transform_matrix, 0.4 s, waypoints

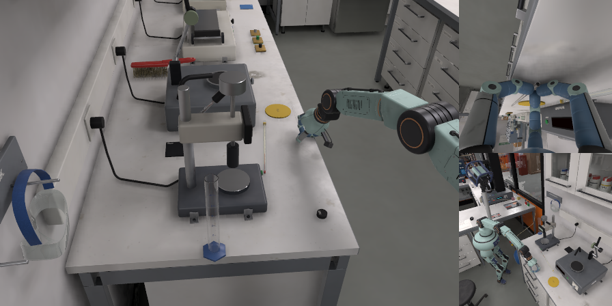R 740 -368 906, 52 -20 -83, 70 65 29, 2, tips 0 -12 133, 7 7 133, -6 2 131. Camera 161 690 1740, 52 -60 -61, -76 -65 -1
matrix: -0.480 0.705 0.522 0.740 0.735 0.648 -0.199 -0.368 -0.479 0.289 -0.829 0.906; gripper: 0.002; thumb: 0.000 -0.012 0.133; index: 0.007 0.007 0.133; middle: -0.006 0.002 0.131

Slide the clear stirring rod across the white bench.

matrix: -0.481 0.706 0.520 0.698 0.737 0.647 -0.196 -0.323 -0.475 0.289 -0.831 0.908; gripper: 0.000; thumb: 0.000 -0.009 0.131; index: 0.005 0.002 0.130; middle: -0.004 0.002 0.130
